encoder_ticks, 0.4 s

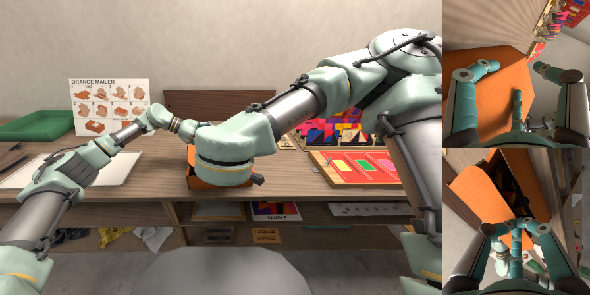R joints 120 11 -96 133 -142 111 144, 428 8 151, 67 4 -74, -43 84 -34, 0, tips 0 -5 145, 6 3 146, -4 4 146. L joints 79 32 -70 74 -74 73 -25, 599 26 107, 0 -88 -47, 81 -27 52, 66, tips 0 41 146, 37 -18 146, -36 -17 146. Torso joints 254. Base. Head 0 37. Camera 113 2 453, 79 0 -61, 0 -100 0
3409,2169,961,3557,432,3305,3682,0,0,-5,145,6,3,146,-4,4,146,2944,2407,1256,2887,1208,2884,1760,66,0,41,146,37,-18,146,-36,-17,146,254,0,0,2048,2049,2472

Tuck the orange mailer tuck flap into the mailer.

3370,2190,903,3488,395,3234,3646,53,0,28,120,-32,-19,106,33,-19,105,2940,2410,1258,2901,1206,2874,1765,67,0,41,146,32,-24,146,-36,-23,147,253,0,0,2048,2049,2472
